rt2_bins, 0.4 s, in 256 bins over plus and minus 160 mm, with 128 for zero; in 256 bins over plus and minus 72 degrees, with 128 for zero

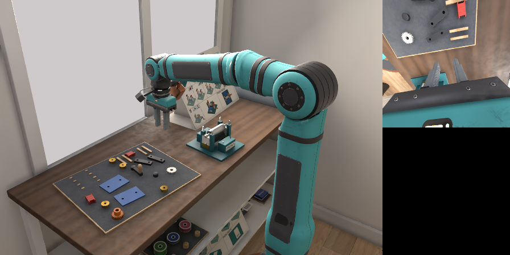R 578 -227 129, -1 0 -100, 95 -31 -1, 32. Camera 32 795 740, 34 -81 -47, -92 -39 2

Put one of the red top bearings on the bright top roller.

0 178 169 107 128 128 128 180
